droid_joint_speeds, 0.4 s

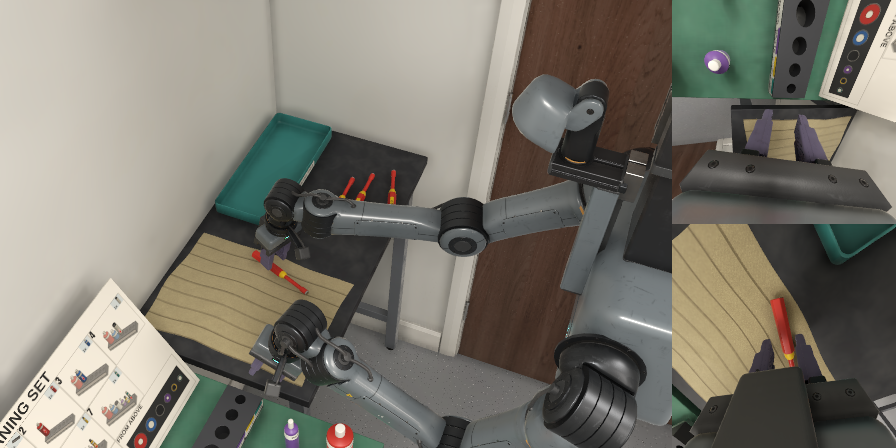R joints 54 -11 -11 41 16 -86 22, 719 -106 888, 19 -2 -98, -38 -92 -5, 33. L joints 25 -5 2 106 -14 -109 -79, 580 214 974, 37 -1 -93, 93 -2 37, 33. Torso joints 410. Base. Camera 156 922 2292, 25 -62 -74, -93 -38 0

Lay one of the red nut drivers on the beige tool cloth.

[0.07, 0.00, 0.04, -0.13, -0.07, 0.04, -0.04, 0.65, 0.00, 0.00, 0.00, 0.00, 0.00, 0.00, 0.00, 0.65, 0.000, 0.000, 0.000, 0.000]
